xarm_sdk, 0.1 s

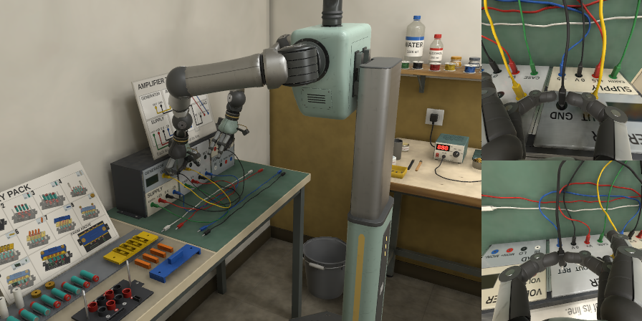R 553 -118 165, 24 13 -96, -2 99 13, 5, tips 0 -13 129, 23 77 145, 0 10 130, -23 77 146. L 630 115 132, 24 -6 -97, 11 99 -3, 13, tips 0 16 128, 23 -103 129, 0 -15 131, -23 -102 129. Base. Camera -408 1434 815, 46 -81 -36, -88 -48 -3
right.set_servo_cartesian([552.7, -118.3, 164.7, 172.3, 13.8, 179.4])
right.set_gripper_position(37)
right.move_thumb(0.0, -12.8, 128.8)
right.move_index(23.0, 76.9, 145.2)
right.move_middle(0.0, 10.4, 129.7)
right.move_ring(-23.0, 76.9, 145.7)
left.set_servo_cartesian([629.7, 115.5, 132.2, -178.2, 14.0, 174.2])
left.set_gripper_position(89)
left.move_thumb(0.0, 15.8, 128.1)
left.move_index(23.0, -102.5, 129.3)
left.move_middle(0.0, -15.1, 130.6)
left.move_ring(-23.0, -101.6, 129.3)
base.move(0.0, 0.0, 0.0)

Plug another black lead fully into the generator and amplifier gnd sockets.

right.set_servo_cartesian([552.5, -118.2, 164.7, 172.3, 13.7, 179.4])
right.set_gripper_position(0)
right.move_thumb(0.0, -4.6, 123.6)
right.move_index(23.0, 77.0, 145.1)
right.move_middle(0.0, -2.5, 122.5)
right.move_ring(-23.0, 76.8, 145.8)
left.set_servo_cartesian([616.9, 116.3, 132.2, -178.2, 13.9, 177.7])
left.set_gripper_position(100)
left.move_thumb(0.0, 18.4, 129.4)
left.move_index(23.0, -102.3, 128.9)
left.move_middle(0.0, -14.0, 130.5)
left.move_ring(-23.0, -102.3, 128.6)
base.move(-0.2, 0.1, 0.0)
